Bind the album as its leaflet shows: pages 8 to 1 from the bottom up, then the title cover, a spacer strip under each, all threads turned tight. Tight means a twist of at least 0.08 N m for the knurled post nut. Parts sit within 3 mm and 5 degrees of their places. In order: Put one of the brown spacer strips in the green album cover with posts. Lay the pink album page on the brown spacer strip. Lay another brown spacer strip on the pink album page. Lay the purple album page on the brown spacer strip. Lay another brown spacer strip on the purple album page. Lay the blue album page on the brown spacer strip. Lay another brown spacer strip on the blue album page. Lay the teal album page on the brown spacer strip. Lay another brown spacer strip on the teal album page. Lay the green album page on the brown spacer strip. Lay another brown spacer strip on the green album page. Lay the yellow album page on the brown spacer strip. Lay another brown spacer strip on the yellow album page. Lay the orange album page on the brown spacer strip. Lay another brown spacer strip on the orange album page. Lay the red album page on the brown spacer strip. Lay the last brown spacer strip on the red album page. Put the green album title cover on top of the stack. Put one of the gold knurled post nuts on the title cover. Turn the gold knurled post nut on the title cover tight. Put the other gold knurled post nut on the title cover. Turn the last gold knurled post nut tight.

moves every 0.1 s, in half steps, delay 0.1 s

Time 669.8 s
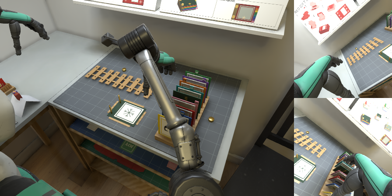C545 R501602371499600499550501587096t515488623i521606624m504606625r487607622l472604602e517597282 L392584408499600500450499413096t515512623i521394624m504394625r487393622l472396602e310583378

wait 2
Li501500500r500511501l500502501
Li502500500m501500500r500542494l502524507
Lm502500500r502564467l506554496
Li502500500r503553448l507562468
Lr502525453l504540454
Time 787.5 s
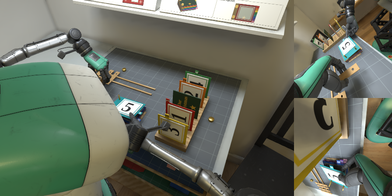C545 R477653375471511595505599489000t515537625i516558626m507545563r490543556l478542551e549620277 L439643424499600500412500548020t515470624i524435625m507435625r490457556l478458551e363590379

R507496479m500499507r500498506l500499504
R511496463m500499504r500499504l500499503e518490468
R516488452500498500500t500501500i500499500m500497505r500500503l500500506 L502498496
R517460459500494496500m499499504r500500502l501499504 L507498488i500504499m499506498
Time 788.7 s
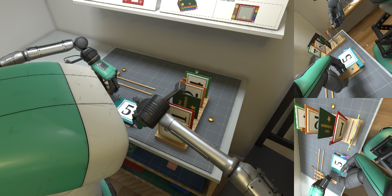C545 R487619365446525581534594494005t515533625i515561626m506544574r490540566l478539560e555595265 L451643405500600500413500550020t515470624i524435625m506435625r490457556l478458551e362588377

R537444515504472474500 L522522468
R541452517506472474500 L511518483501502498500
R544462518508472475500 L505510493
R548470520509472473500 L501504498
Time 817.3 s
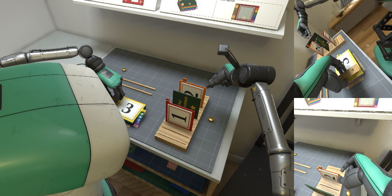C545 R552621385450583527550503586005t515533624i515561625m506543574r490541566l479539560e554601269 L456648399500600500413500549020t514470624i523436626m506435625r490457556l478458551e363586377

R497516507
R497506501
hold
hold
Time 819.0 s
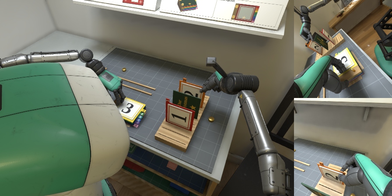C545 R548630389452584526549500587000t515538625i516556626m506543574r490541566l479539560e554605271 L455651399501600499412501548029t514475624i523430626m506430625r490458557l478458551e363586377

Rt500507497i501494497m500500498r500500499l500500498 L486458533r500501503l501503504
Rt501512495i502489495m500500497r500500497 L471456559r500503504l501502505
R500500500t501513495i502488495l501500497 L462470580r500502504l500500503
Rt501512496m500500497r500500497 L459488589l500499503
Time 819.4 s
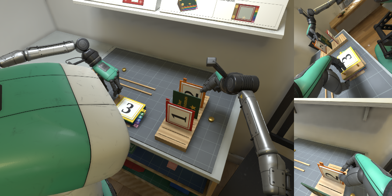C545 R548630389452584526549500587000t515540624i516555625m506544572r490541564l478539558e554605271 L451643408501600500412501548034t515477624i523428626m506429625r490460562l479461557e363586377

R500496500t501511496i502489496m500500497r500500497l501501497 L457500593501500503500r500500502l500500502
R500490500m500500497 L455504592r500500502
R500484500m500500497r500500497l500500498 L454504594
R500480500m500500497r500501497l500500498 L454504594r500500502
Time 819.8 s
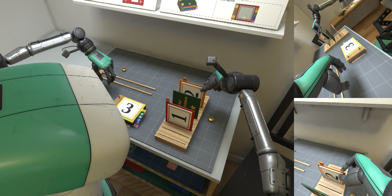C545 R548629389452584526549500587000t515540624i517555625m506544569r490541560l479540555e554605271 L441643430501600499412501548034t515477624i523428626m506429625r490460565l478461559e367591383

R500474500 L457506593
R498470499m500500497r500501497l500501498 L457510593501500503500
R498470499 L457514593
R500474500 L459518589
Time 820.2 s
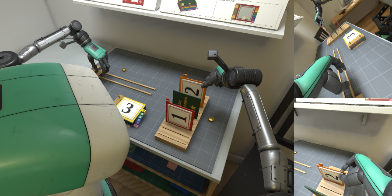C545 R548623389452584527549500587000t515540624i517555625m506544565r490542557l478541552e553602272 L431645450500600499412501548034t515477624i523428626m506429625r490460566l478461559e375598392

R500482500m500501498r500501499l500501498 L467526573
R500488500 L476530553503500503500
L486522529
L495512511
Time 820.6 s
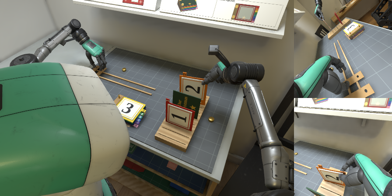C545 R548620389452584526549500587000t515540624i517555625m506545564r490543556l478542551e553601272 L426650462500600500412500548034t515477624i523428626m506429625r490460566l478461559e385605398

R499498497 L499506502
hold
hold
hold
R497478501499502502500 L500512500
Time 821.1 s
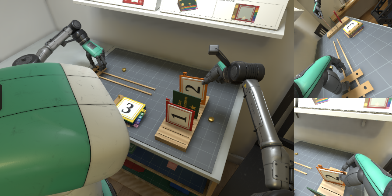C545 R548620389452584526549500587000t515540624i517555625m506545564r490543556l478542551e553601272 L426651462499600500412499548034t515477624i523428626m506429625r490460566l478461559e385605398

R491454501500506506500 L502526501500502500500
R476440505498514514500 L500532500
R463442511497520523500 L500532500
R456456512496524526500 L500526500
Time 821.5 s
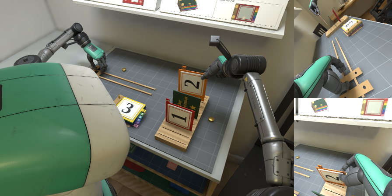C545 R545611390448580529555505584000t515540624i517555625m506545564r490543556l478542551e552596274 L426656463499600500413499549034t515477624i523428626m506429625r490460566l478461559e385606399

R454472511495524528500 L498522499t500498500i500505499m500503500
R454484511495524528500 L500514500t500495500i500507499m500505500
R455490509497524529500 L500508500i500506500m500505500
R453492509497526529500 Lt500496500i500504500m500505500
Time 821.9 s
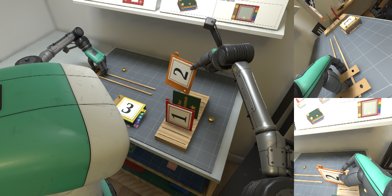C545 R536605393439571536565518574000t515540624i517555625m506545564r490543556l478542551e551593276 L426661463499600500413499549029t515475624i523432625m506431625r490460566l478461559e386607399

R452494506495526528500 Lt500496500m500505500
R451498503495524528500 L500502500t500496499m500503499r500500499
R450502501495524528500 Lt501491498i500504499m500504498r500500498l501500498
R449504498495526528500 L497502501500500500500t501488496i499507498m500506497r500500497
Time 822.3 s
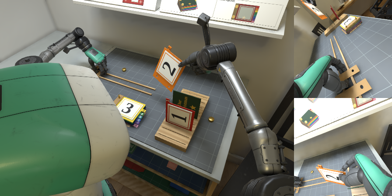C545 R525604394433558547572537558000t515540624i517555625m506545564r490543556l478542551e550592276 L426661463499600500413499549022t515472624i524435625m506434625r490460566l478461559e386607399

R448504495495526528500 Lt501489497r500500497l501499497
R447506491495524528500 L498496499i499508498m499506498r500500497
R444510488495524528500e500490496 L501488498r500500497l500500498
R443512485493526527500 L504468491t501492498i499506498m500505499r500500497l500500498
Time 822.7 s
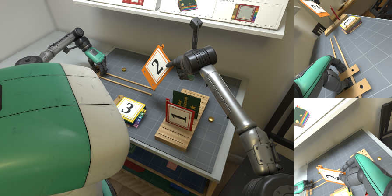C545 R515605394432547556573552545000t515540624i517555625m506545564r490543556l478542551e550592276 L426661463499600500413499549020t515470624i523436625m507435625r490460563l479460556e386607399

R445514481493526527500 L507452477t500493499i499505499m500503500r500500497l500500498
R446520478492524529500t503511496m500500499 L514448452r500500497l500499498
R448522478492524529500 L524452428i500504499m500503499l500499498
R449524477492524529500 L528462412t501491498r500499498l500499498
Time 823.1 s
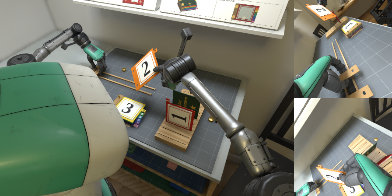C545 R503608391435537567568568528000t515540624i517555625m506545563r490543556l478542551e550590275 L427652458499600501413499549020t515471624i523436625m506436625r491460559l479460554e380601396

R451528477492524529500 L530472406l500499498
R454534476490522530500 L531480405t501489497i499506498m500505498
R455536477490522530500 L530484406r499499499e463468454
R460540477490522530500 L528488418l500500499e470480462
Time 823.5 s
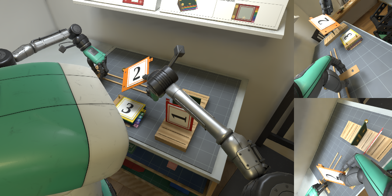C545 R493613386441528576555583512000t515540624i517555625m506545563r490543556l478542551e550592276 L434646438499600501413498549020t515471624i524436625m507436625r491459557l478458552e369590385

R461542475490520530500 L521492435
R463546474490520530500 L512496460t502490498i499506499r500498499
R463550474490520530500 L506498481t502492498i500505499m499504499
R463556474490518530500
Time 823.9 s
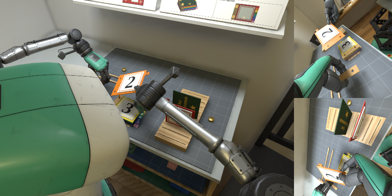C545 R484624380449521583534594497000t515540624i517555625m506545563r490543556l478542551e551600277 L438644424499600501413499549020t515471624i523437625m507436625r490458556l478458551e364586378

R465562475490518530500 L501500498t501492498
R472562480492516525500 Li499504499m500503499r500500501l501500501
R480558485495510517500e499534497 Lt500493498
R490540492496506509500 L500498500m500502499l501501502
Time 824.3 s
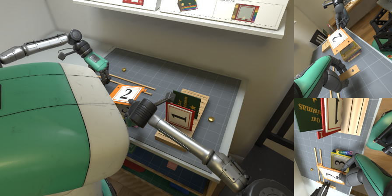C545 R478635376456518588515598488000t515540624i517555625m506545563r490543556l478542551e551607277 L439645424499600500413499549020t515471624i524437625m506436625r490457556l478458551e364586378

R497520497498502504500 Lt500494499r500501501
Lt501493499r500501501
Lt501492498m500503499
hold
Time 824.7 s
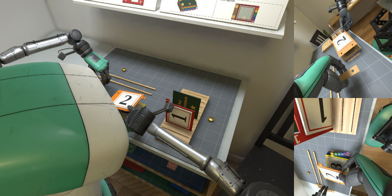C545 R476641375457517589511598486000t516540624i517555625m506545563r490543556l478542551e551610277 L439644424499600500413499549021t515472624i524437625m506436625r490458558l479459553e364586378

Lr500499499
Lt501493498
hold
R500500500 Lt501492498i499505499
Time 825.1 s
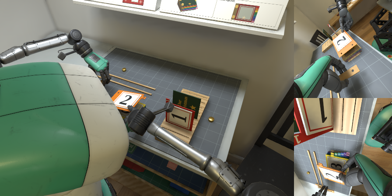C545 R477641375457517589511598486000t516540624i517555625m506545563r490543556l478542551e551610277 L439644424499600500413499549020t515471624i524436625m506436625r490457557l479459553e364586378

R501508498503498499500 Lt501491498m500504499l500499499
R501514498505498498500 Li499506498
R501514498504498500500 Lr499500499
R501512498 Ll500500499
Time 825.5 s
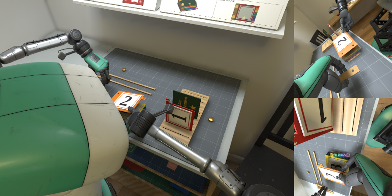C545 R477643375456516588512599488000t516540624i517555625m506545563r490543556l478542551e551611276 L439644424499600500413499549020t515471624i523437625m507436625r490457557l479458552e364586378

R501512498 Li500504499m500503499
R500514500
R500520500502500501500
R501522498
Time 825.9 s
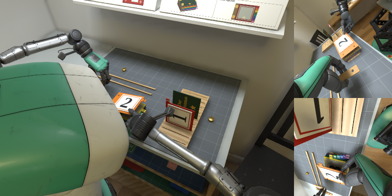C545 R477646375456515588511599489000t516540624i517555625m506545563r490543556l478542551e551613276 L439644424499600500413499549020t515471624i524437625m507436625r490458557l478458551e364586378

R501516498501500503500 Lt501492498i499505499l500500501
hold
Lr500500501
Lt501493499
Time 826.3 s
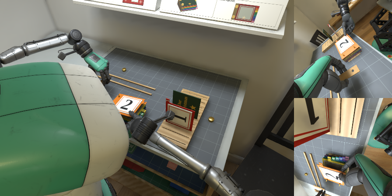C545 R477648375455514588510599490000t516540624i517555625m506545563r490543556l478542551e551616275 L439644424499600500413499549020t515471624i524437626m507436625r489457557l478458552e364586378

Rt501508497i501491497 Li499504499m499502499
R500502500t500503499i500497499 L500496500t501494499r500500501l501501501
R500504500t500499500i500501500 L500494500
Rt500499500i500502500 L500492500t501495499i500503499r500501501l501501501
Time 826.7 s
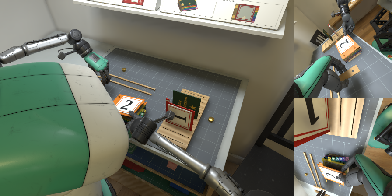C545 R477649375456514588510599490000t515539624i516555625m506545563r490543556l478542551e551616275 L439644424499600500413499549020t515472625i523437626m506436625r490458558l478459553e364586378

Rt500498500i500502500 L500492500m500501500r500501502l501500501
R501500498t501498500i500502500
Rt501496500i500504500 Ll500500501
R504498491
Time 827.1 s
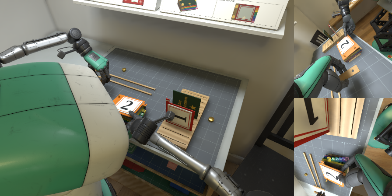C545 R477649375456514588510599490000t516537624i516558625m506545563r490543556l478542551e551616275 L439643424499600500413499549021t515472625i524436626m506435626r490459560l479459554e364586378

R508496480t500498500
R517494464
R524488454501500498500t500501500i500498500e520486452 L502498496
R530464458503494493500e520466452 L507498488498500499500
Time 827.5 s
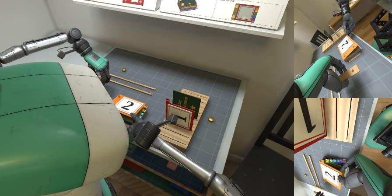C545 R480648369456514589510599489004t516534624i516561625m506545563r490543556l478542551e553616270 L439643424499600500413499549021t515472625i524436626m506435626r490459560l478460554e364586378

R534440471504488486500t499500500m500499503r500499502l500499502e518450456 L514496478497498497500
R538434481507482479500t499499500i499500500m500500504r500497503l500499503e514444460 L524496462496498494500
R540440488509476473500t499498500m500499508r500498506l501498506 L533496447495498491500
R542448494508474471500r500499504l500499504 L538498440495498491500
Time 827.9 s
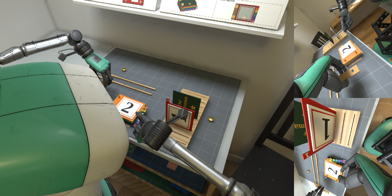C545 R488636363447517583525597496003t515534624i516560625m506544567r490540559l478540554e557604259 L444643416503600497412504548021t515472625i524436626m506435626r490459560l478460554e363585376

R543452496508474471500i500501500m500501504r500500503 L540498441493498491500
R541456495508476471500m500500502r500500502l500500502 L540504441493498491500
R541458495510476472500m500500502r500500502 L537510444493498491500
R540462497510474472500m500500502r500500502 L528518453494498493500
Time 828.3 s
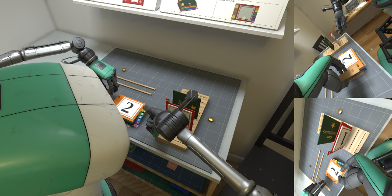C545 R495627362438524575543590507005t515533624i516561625m506544571r490540563l478540557e558599254 L452643405509599494412511546021t515472625i524436626m506435626r490459560l478460554e362585374

R540466497508474471500m500500502r500500502l501500502 L520522467498500495500
R540468497509476469500m500500502r500500502 L511518483499500497500
R538470496510476470500 L505510493
R538472496510476472500l500499501
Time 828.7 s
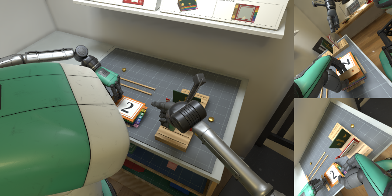C545 R504620361431533564558578522004t515533624i516561625m507544574r490540565l479540559e558595249 L455647399512599492412514546021t515472625i524436626m506435626r490459560l478460554e361585374

R538474496508476471500
R540476497508474471500
R540480497508474471500
R538484496508476471500
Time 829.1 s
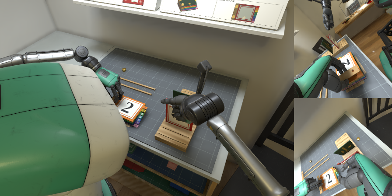C545 R512616360428544553567563538004t515533624i516561625m507544574r490540566l479539560e558594246 L455647399512599492412514546021t515472625i524436626m506435626r490459560l478460554e361585374

R536486496510476472500 L500500500
R536488496510476472500
R536490496508476471500
R538492496508476471500e499498491
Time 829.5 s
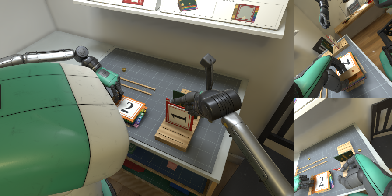C545 R520613358430556544571545554004t515533624i516561625m507544574r490540566l479539560e558594243 L456647399512599492412514546021t515472625i524436626m506435626r490459560l478460554e361585374

R536496496508474471500e499500491
R536500496510474472500e499502491
R536502496510476472500
R536504496508476471500
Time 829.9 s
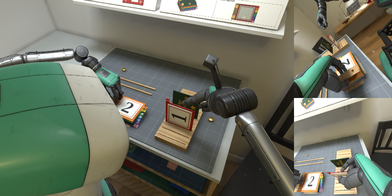C545 R528613357436568535566527570004t515533624i516561625m507544574r490540566l479539560e558595241 L455647399512599492412514546021t515472625i524436626m506435626r490459560l478460554e361585374

R534506497508476471500
R531514498510476472500
R526522500510476472500
R514530504507480477500
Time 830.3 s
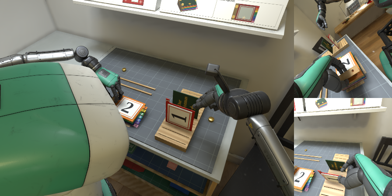C545 R536616357446579529556509582004t515533624i516561625m507544574r490540566l479539560e558597240 L455647399512599492412514546021t515472625i524436626m506435626r490459560l478460554e361585374

R501536507505486483500
R494530508502492490500
R494516504
hold
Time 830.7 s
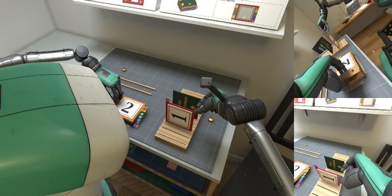C545 R537623358452584527549500587004t515533624i516561625m507544574r490540566l479539560e558600240 L456647399512599492412514546021t515472625i524436626m506435626r490459560l478460554e361585374

R498502499
hold
hold
R497506503 L500502500503500499500
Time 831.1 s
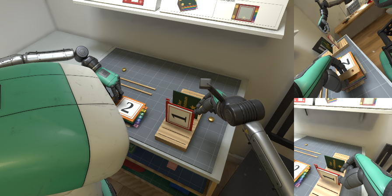C545 R536623358452583527549500587004t515533624i516561625m507544574r490540566l479539560e558600240 L456647399512599492412514546021t515472625i524436626m506435626r490459560l478460554e361585374

R493512506500498500500
R489520506 L498506499503500499500
R486522507 L498510499t500496499
R486522507 L500514500t500499500i500501500m500501500
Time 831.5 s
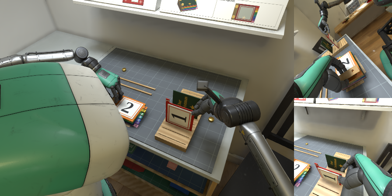C545 R535626359452584526548501588004t515533624i516561625m507544574r490540566l479539560e558601241 L455649399512599493412514546021t515472625i524436626m506435626r490459560l478460554e361585374

R489518506t500502500i500498500 L500516500t500501500i500499500m500499500
R492514503t500504500i500496500 L500512500t500501500i500498500m500498500
R495510502i500496500 Lt500502500i500498500m500497500
Rt500504500i500495500 Lt500503500i500497500m500497500
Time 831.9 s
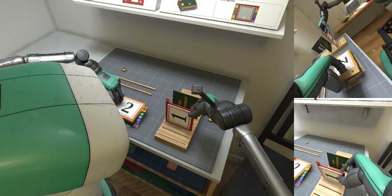C545 R533630360452583526548501588001t515536624i516559625m507544574r490540566l479539560e558602242 L455651399512599493412514546024t515473625i524435626m506434626r490459560l478460554e361586374

Rt500503500i501495500 L500496500t500505500i500494500m500495500r500500501l500500501
Rt500503500i501495500 L499484502r500501503l501501502
Rt500500499i500498500 L495472507r500502503l501501504
Rt501505498i501495498m500500499r500500499l500501499 L481462531501500503500r500501503l501501503
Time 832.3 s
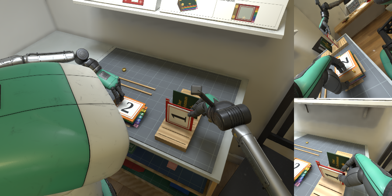C545 R532630360452583526548501588000t515538624i516555626m507544574r490540566l479539560e558603243 L455649399512599493412514546034t515478625i524429626m506429626r490459562l478460556e361586374

Rt501510496i502490495m500500497r500500497l501500497 L466458560r500500502
Rt501513496i502489495 L457472577502500505500r500500502l500500502
Rm500500497r500500497l501501497 L452490584r500500502
R500496500m500500497r500500497l501501497 L451500586502502505500
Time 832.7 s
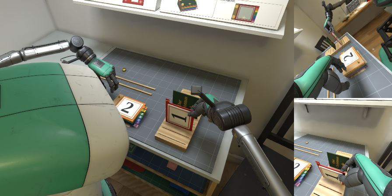C545 R532630360452583526548500588000t515539624i517554625m507544571r490540563l479539557e558602243 L448642412510599495412511546035t515478625i524429626m506428626r490460565l478461559e361586375

R500492500m500500497 L450502588504502506500
R500484500i502489496m500500497r500500497l500500498 L450502588504502506500
R498478499 L451502586502500505500
R498474499m500500497r500500497l500500498 L451504586504500506500
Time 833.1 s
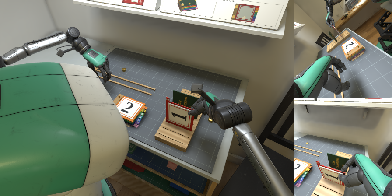C545 R532628360452583526548500588000t515539624i517554625m507544568r491540560l479540554e558602243 L437643431507600496412508547035t515478625i524429626m506428626r490460566l478461560e365589380

R500472500 L450506588504502506500
R500472500 L450508588504502506500
R500474500m500500497r499501499l500501499 L452510588504500506500
R500482500e499488502 L452514588504500506500
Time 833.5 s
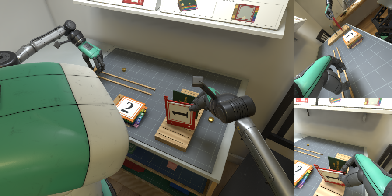C545 R532622360452584526548500588000t515539624i517554625m507544565r491540558l479540552e558599244 L425644452503600498412504548035t515478625i524429626m506428626r490460566l478461560e374597391

R500488500e499488502 L454518585504502506500
Rt502510496m500501499r500501499l500501499 L461524568
L473526549502500505500
L487520527
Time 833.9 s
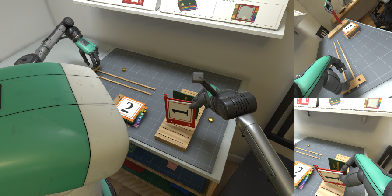C545 R532621361452584526548501588000t515539623i517554625m507545563r490541557l478541551e558598244 L416649467501600499412501548035t515478625i524429626m506428626r490460566l478461560e390606401

Rr500502499 L495514511
R499498497
hold
hold
